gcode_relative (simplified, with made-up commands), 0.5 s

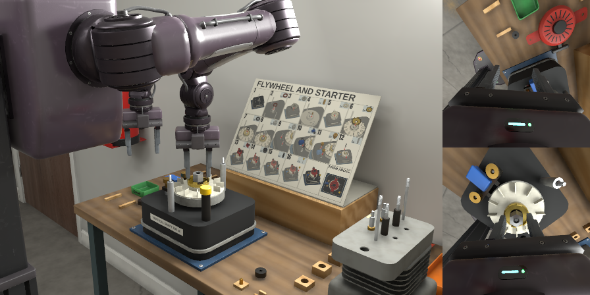R 419 -4 180, 0 0 -100, 75 -67 0, 42. L 399 207 198, 0 0 -100, 86 -51 0, 68. Base. Camera -332 -818 598, 68 66 -30, 70 -72 0

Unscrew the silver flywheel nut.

T1 G91 G1 X0.0 Y0.5 Z0.3 A0.0 B0.0 C-2.7 S16.3
